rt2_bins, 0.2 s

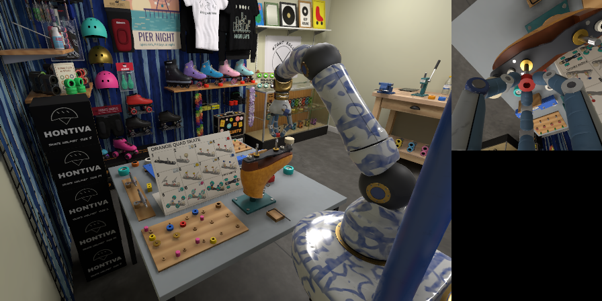R 565 -136 1078, 0 1 -100, 85 53 0, 20, tips 0 -18 146, 16 9 146, -15 9 146. Base. Camera -149 567 1424, 78 -48 -40, -52 -85 0

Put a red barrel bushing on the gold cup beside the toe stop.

0 128 128 122 128 128 128 246 128 128 128 128 128 128 128 128 128 128 128 128
